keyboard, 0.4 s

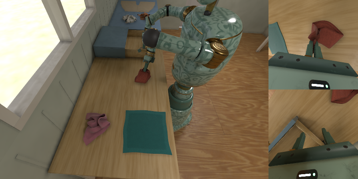R 114 651 1039, -10 98 -16, -53 -19 -83, 58. L 99 692 770, -22 92 -32, 39 38 84, 6. Base. Camera 813, 1 77 63, 100 -2 0

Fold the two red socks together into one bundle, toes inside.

L> d9 f54 w36 k9 e5 j1 x1
